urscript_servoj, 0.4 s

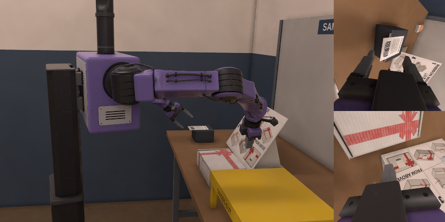R joints 94 24 61 69 103 51 34, 642 -80 154, 21 37 -91, 18 90 40, 0. L joints 107 69 31 85 35 -5 -23, 599 471 119, 75 -17 -64, 63 -14 77, 74. Torso joints 826. Base. Camera -151 -1120 603, 36 90 -24, 93 -36 2
servoj([1.6472, 0.4135, 1.0719, 1.2024, 1.7903, 0.8871, 0.5933]) # right
rq_move(255) # right
servoj([1.8694, 1.2117, 0.5400, 1.4833, 0.6108, -0.0933, -0.4062]) # left
rq_move(54) # left
set_torso([0.826])
set_base([0.000, 0.000, 0.0000])

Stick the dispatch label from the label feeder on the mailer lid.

rq_move(254) # right
servoj([1.7191, 1.1095, 0.6494, 1.3498, 0.6627, -0.1390, -0.3865]) # left
